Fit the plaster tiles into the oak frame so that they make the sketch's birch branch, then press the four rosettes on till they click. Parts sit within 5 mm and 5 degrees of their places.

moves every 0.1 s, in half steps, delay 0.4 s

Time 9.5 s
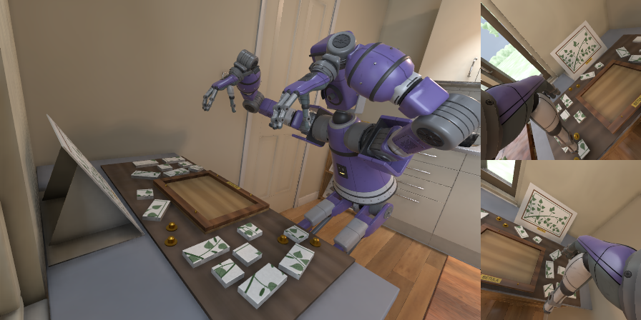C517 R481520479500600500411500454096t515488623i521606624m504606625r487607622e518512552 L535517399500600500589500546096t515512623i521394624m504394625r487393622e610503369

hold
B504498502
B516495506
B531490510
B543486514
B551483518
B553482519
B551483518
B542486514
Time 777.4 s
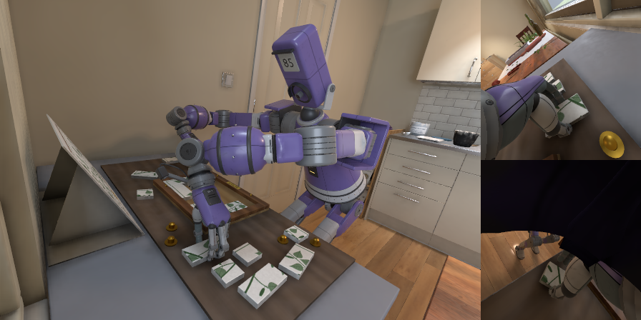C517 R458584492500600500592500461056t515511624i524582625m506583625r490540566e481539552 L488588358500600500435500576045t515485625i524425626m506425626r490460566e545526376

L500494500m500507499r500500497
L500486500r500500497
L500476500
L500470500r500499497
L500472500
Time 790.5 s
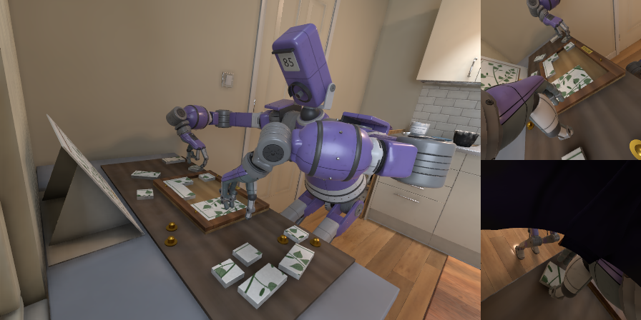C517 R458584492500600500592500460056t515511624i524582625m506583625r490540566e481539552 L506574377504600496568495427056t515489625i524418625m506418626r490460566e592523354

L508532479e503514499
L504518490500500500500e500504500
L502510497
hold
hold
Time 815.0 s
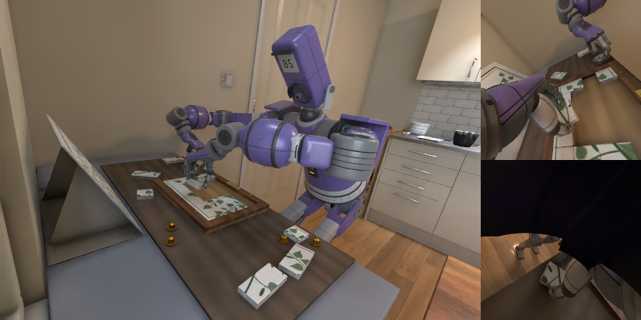C517 R458584492500600500592500461056t515511624i524582625m506583625r490540566e481540552 L471574422491599513582514444045t515484625i524424625m506424625r489457556e559528365

L495512511
L498514503502502501500
L500518500
L501520498
L500520500
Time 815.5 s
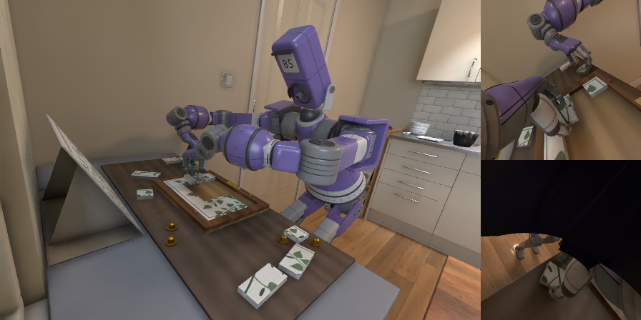C517 R458584492500600500592500461056t515511624i524582625m506583625r490540566e481540552 L465578438489598515564518426045t515484625i524424625m506424625r489457556e548534374

L500518500
L500514500
hold
hold
L500500500
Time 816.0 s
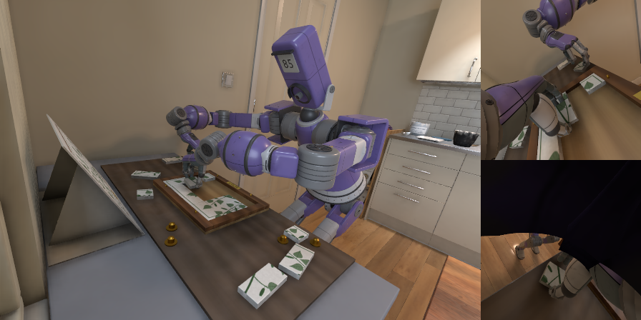C517 R458584492500600500592500461056t515511624i524582625m506583625r490540566e481540552 L465583438489598516564519425045t515484625i524424625m506424625r489457556e548537374

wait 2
L497502501497498501500
L493504503
L493502503
L494502501t500490499i499504500m500504500
Lt500496500i500501500m500501500
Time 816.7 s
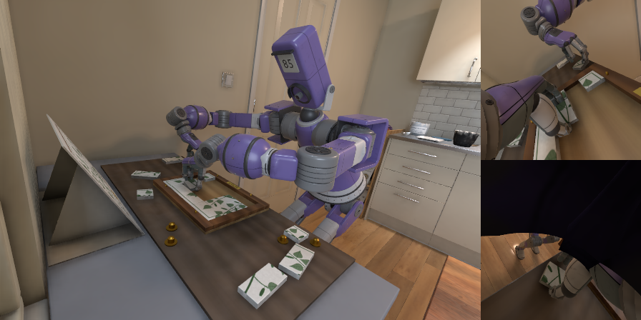C517 R458584492500600500592500460056t515511624i524582625m506583625r490540566e481540552 L465585438489598516564519425045t515484625i524424625m506424625r489457556e548538374

Lt500499500i500499500m500499500
Lt500500499i500498500m500497500
Lt500501500i500497500m500496501
Lt500502500i500497500m500496501
Lt500502500m500496501
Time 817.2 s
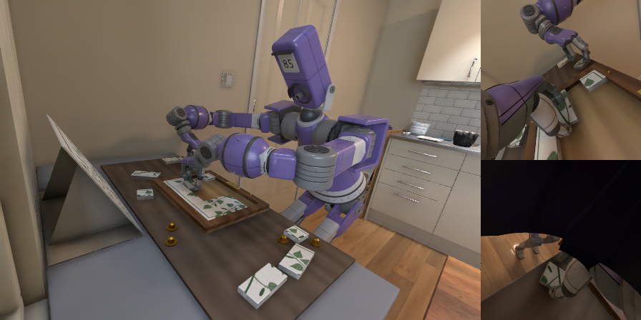C517 R458584492500600500592500461056t515511624i524582625m506583625r490540566e481540552 L464585438488598515564519426045t515485625i524425625m506425625r489457556e547538375

Lt500502500m500496501
Lt500503500m500496500
L497504501
L495502504m500497500
L498498503m500501500
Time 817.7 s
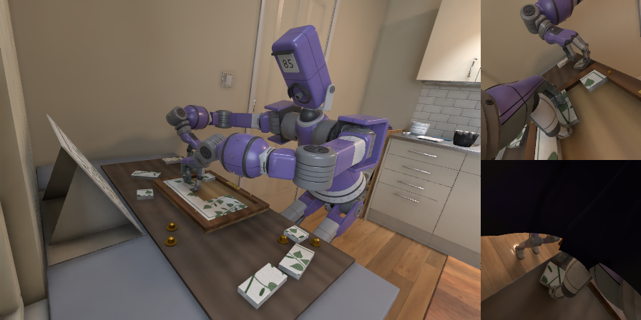C517 R458584492500600500592500460056t515511624i524582625m506583625r490540566e481540552 L464585439488598515564519426050t515487625i524421625m506422625r489457556e547538375

L500492500
L501476498r500500501
L503462495i500497500m500499500r500501505
L508460484r501503506
L518464469t500499500r501502507e524476477
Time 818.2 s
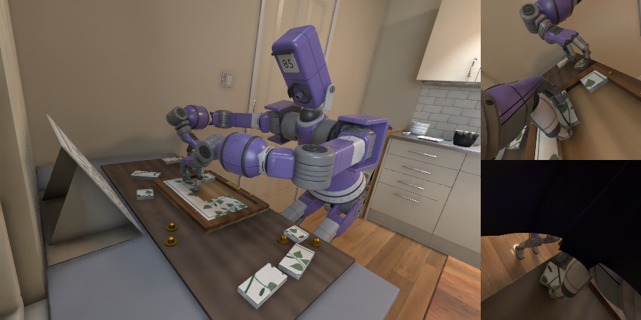C517 R458584492500600500592500460056t515511624i524582625m506583625r490540566e481540552 L463585439489598514564518426055t515490625i524421625m506418625r489457556e546538376

L532472447499498497500r500501505
L543478421498498496500
L553488401496498495500r500500502
L562494388496498495500e578496452
L566498385496498495500e582494457
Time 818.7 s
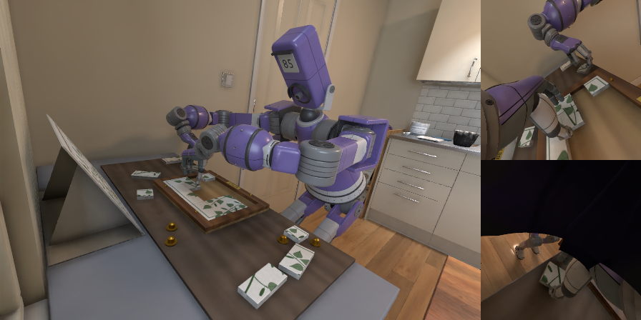C517 R458584492500600500592500460056t515511624i524582625m506583625r490540566e481540552 L465577436488598514564518426057t515490625i524418625m506418625r490460562e549534373

L567500379494496494500e586498462
L567500379494496494500e579502470
L567500379494498494500e574500476
L566500381494498494500e570498483
L567500379494498494500e562498488
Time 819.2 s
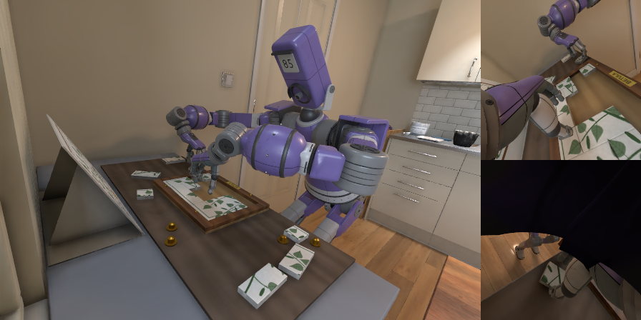C517 R458584492500600500592500460056t515511624i524582625m506583625r490540566e481539552 L480573409491599511567514427056t515489625i524418625m506418625r490460566e568532361

L565502383496496495500e553500491
L566502378496496495500e551500495
L562504388493498496500e540496497
L559506393493498496500e525498497
L553514406496498495500e517504499
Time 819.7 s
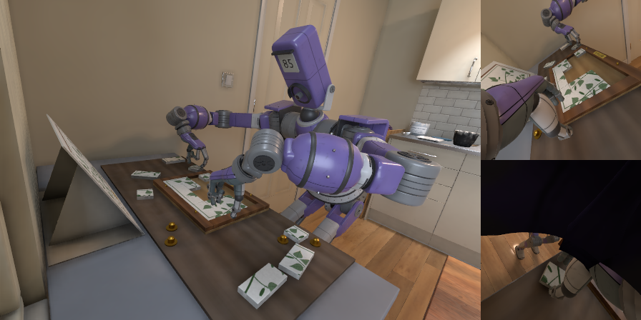C517 R458584492500600500592500460056t515511624i524582625m506583625r490540566e481540552 L498573377495600506569508428056t515489625i524418625m506418625r490460566e588532355

L542526423496498495500e513504501
L531538444
L521544459497498498500
L512536477
L505522489
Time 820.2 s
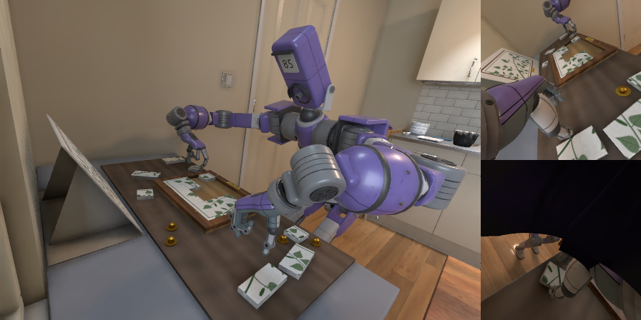C517 R458584492500600500592500460056t515511624i524582625m506583625r490540566e481540552 L515575348498600502571503430056t515489625i524418625m506418625r490460566e598532354

L502510497
hold
hold
hold
hold
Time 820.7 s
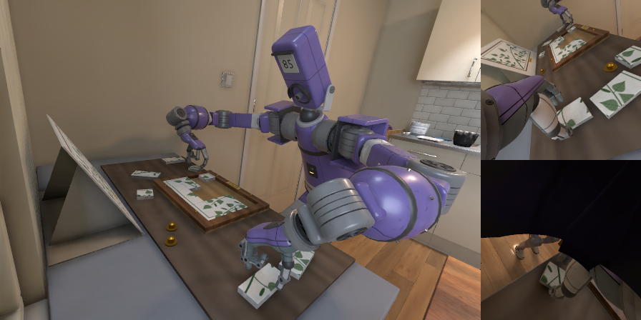C517 R458584492500600500592500461056t515511624i524582625m506583625r490540566e481540552 L520584338500600500572500431056t515489625i524418625m506418625r490460566e599535354

L501508498
L499516497501500498500
L499518497
L500516500
L500512500
L500506500
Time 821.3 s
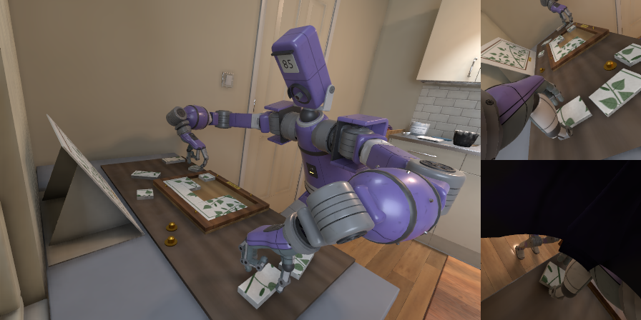C517 R458584492500600500592500460056t515511624i524582625m506583625r490540566e481540552 L520585338500600500572500431056t515489625i524418625m506418625r490460566e599535354

hold
Lt500498500i500503500m500503500
Lt500492500i500508500m500508500
Lt500489500i500512500m500512500
Lt500489500i500512500m500512500
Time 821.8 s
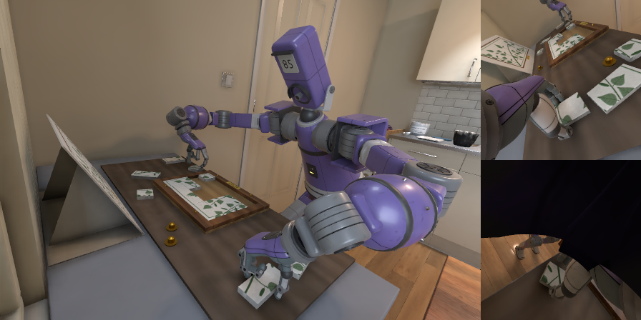C517 R458584492500600500592500461056t515511624i524582625m506583625r490540566e481540552 L520588337501600501572500431056t515489625i524418625m506418625r490460566e598537354

Lt500498499i500499500m500500499
Lt501492498i499499499m500500498r500500498
Lt501486497i499501499m500502498r500500497
Lt501488498i499505499r500500497
Li499507499m500507499r500500497
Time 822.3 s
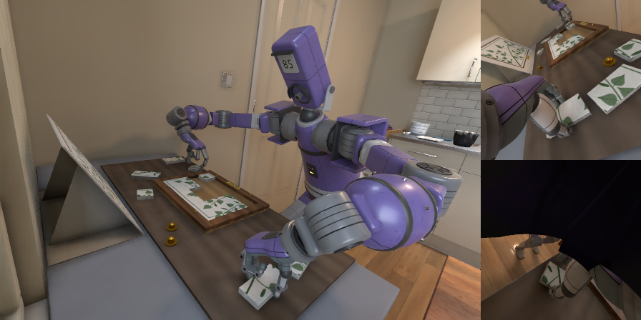C517 R458584492500600500592500460056t515511624i524582625m506583625r490540566e481540552 L520588337500600500572500431045t515486625i524426626m506426626r490460566e598537354

L500494500t500490499r500500497
L500486500r500500497
L500474500t500489499r500499497
L499470502
L499474502r500499497
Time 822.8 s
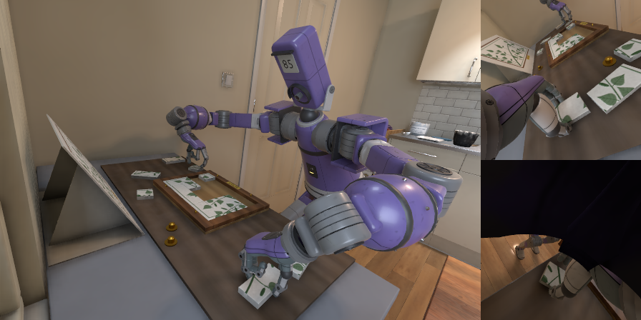C517 R458584492500600500592500461056t515511624i524582625m506583625r490540566e481540552 L520588337501600501572500431045t515483624i523423625m506423625r490460562e598537354

L500480500
hold
L500496500r500499499
hold
hold
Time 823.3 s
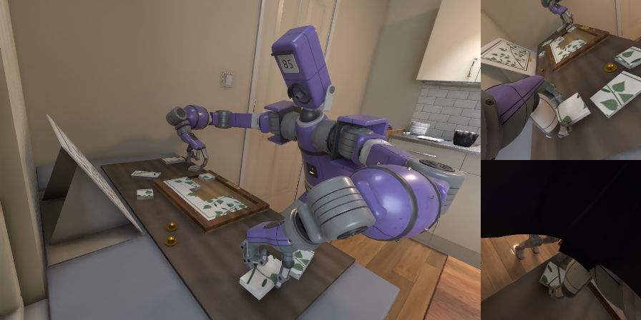C517 R458584492500600500592500460056t515511624i524582625m506583625r490540566e481540552 L520582338501600500572500431045t515484624i523424625m506424625r490458557e598535354

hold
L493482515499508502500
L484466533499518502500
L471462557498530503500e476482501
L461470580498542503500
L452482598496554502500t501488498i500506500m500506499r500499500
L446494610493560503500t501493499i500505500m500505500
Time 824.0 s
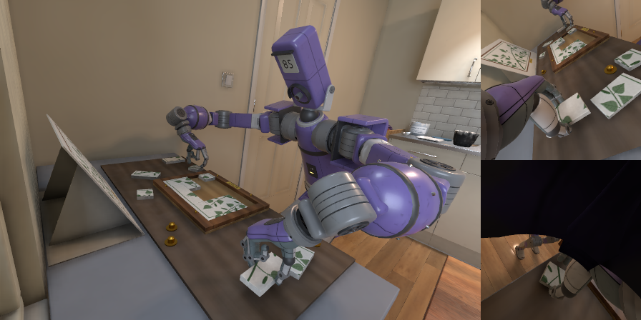C517 R458584492500600500592500461056t515511624i524582625m506583625r490540566e481540552 L520580338500600500571500429045t515484624i523424625m506424625r490457556e598534354

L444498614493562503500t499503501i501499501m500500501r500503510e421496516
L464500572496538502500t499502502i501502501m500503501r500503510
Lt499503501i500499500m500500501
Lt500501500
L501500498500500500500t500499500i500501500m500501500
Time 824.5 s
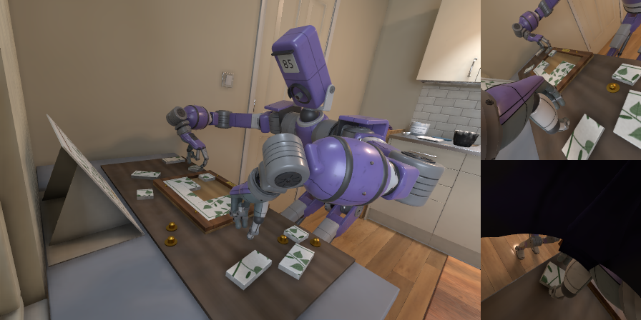C517 R458584492500600500592500460056t515511624i524582625m506583625r490540566e481540552 L508573361497600497535498406025t516471623i523431625m506431624r490457556e585532355

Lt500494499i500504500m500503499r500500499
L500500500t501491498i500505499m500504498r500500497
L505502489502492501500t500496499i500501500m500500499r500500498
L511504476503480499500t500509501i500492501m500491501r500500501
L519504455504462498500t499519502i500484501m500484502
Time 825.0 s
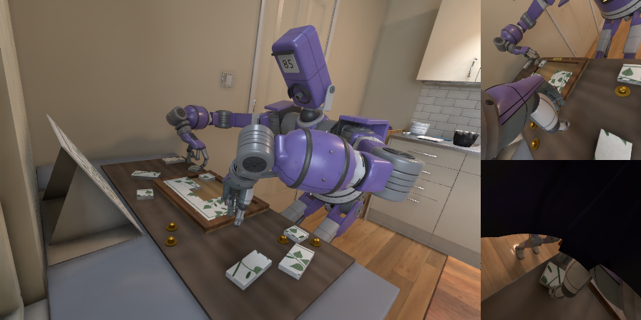C517 R458584492500600500592500461056t515511624i524582625m506583625r490540566e481540552 L504573370495600496519497402027t515474624i523431625m506432625r490460566e579531357

L525502438504448498500t500519501i500485500m500485501r500500502
L529508428507440497500
L529520433507442497500
R500502500 L524532444504452498500t500502500e548504495
L516542460501466498500
